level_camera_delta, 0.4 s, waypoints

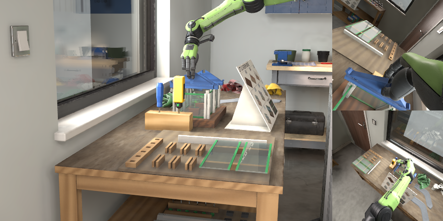R 111 232 1963, 0 100 -3, -28 -3 -96, 10, tips 15 34 124, 24 58 125, 7 59 126, -10 38 62. Base. Camera 451, 0 19 98, 100 0 0

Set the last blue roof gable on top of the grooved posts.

R500507500500500500490t501510497i499495498m500495498r500500500 B500500500
